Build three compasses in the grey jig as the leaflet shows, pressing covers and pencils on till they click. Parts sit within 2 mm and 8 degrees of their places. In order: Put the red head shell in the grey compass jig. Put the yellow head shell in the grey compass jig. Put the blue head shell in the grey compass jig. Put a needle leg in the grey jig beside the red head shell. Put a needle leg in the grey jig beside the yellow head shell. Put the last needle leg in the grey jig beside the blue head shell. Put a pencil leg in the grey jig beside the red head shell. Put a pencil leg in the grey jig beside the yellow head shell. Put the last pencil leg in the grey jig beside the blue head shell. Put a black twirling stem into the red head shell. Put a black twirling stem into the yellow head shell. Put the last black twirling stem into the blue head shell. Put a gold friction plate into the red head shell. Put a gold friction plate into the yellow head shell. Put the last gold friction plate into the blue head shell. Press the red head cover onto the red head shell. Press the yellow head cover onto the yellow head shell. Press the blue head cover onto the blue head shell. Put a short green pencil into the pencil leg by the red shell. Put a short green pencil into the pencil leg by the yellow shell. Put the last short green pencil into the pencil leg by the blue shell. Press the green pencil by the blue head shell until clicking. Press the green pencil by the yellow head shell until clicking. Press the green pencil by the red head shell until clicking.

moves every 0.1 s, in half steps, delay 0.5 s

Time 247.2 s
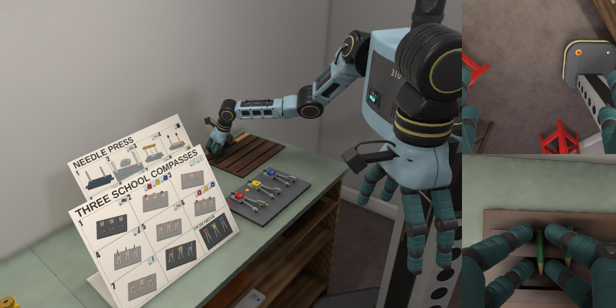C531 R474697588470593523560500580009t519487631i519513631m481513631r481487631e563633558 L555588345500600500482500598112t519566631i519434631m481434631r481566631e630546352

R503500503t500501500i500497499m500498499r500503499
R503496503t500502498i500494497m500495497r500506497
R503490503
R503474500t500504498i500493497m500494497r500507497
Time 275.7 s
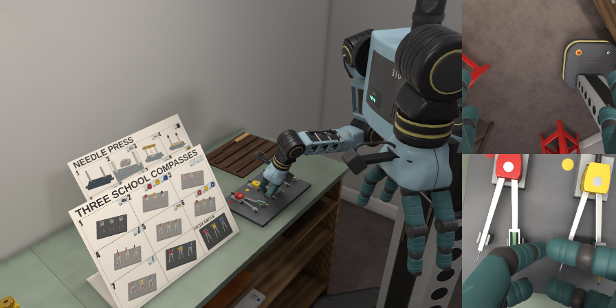C531 R520690502469593520553499585000t501500633i519513606m481513606r481487605e605647526 L554588344500600500482500598112t519566631i519434631m481434631r481566631e629546352

R501500502
hold
hold
hold
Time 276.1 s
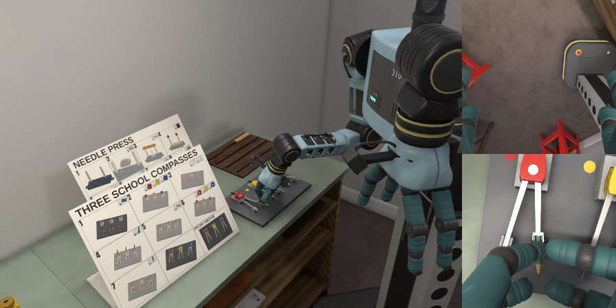C531 R517690499468593520553500585000t501500633i519513606m481513606r481487605e601648523 L555588345500600500482500598112t519566631i519434631m481434631r481566631e629546352

R503500503
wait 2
R501506502500502500500
R501510502
R501514502
R501514502
R503516503
R503516503
R501516502
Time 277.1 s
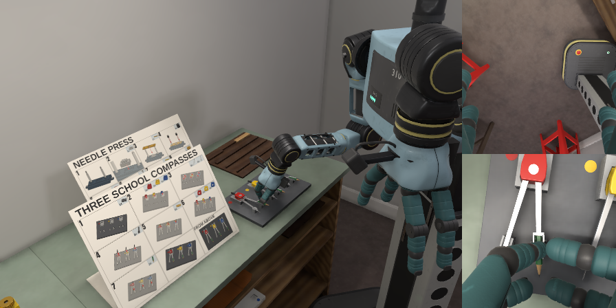C531 R517691499468593520553500585000t501500633i519513606m481513606r481487605e602648523 L555588345500600500482500598112t519566631i519434631m481434631r481566631e629546352

R503518503
R501518504
R502518506
Rt500497501e498502507
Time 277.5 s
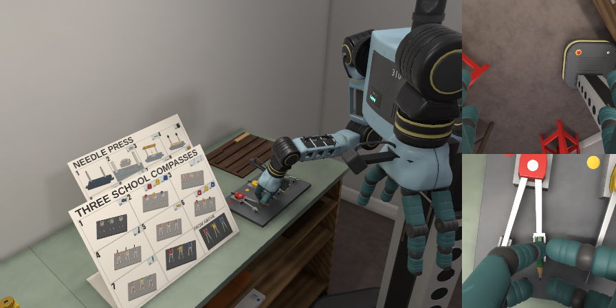C531 R517693499468593520553500585000t501500632i519513606m481513606r481487605e602648523 L554588345500600500482500598112t519566631i519434631m481434631r481566631e629546352

hold
R504512507t500496501
R504506507
R505500506
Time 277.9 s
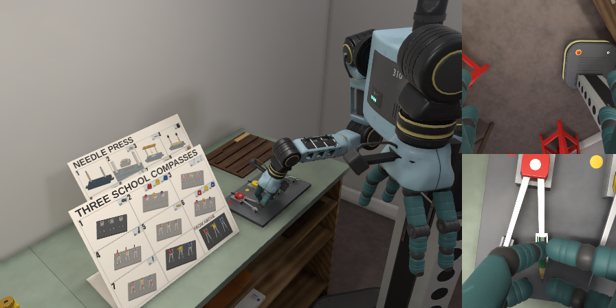C531 R517693498467592520553500585000t501503632i519513606m481513606r481487605e602647523 L555588344500600500482500598112t519566631i519434631m481434631r481566631e629546352

R504494505
R503488503t499498501
R503484503
R501484502
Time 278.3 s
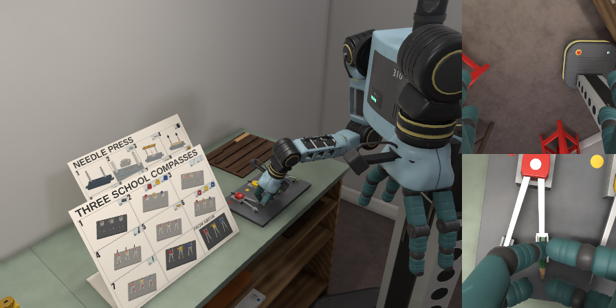C531 R517693498468592520553500585000t502502631i519513606m481513606r481487605e601648524 L555588345500600500482500598112t519566631i519434631m481434631r481566631e629546352

Rt500501500
hold
hold
hold
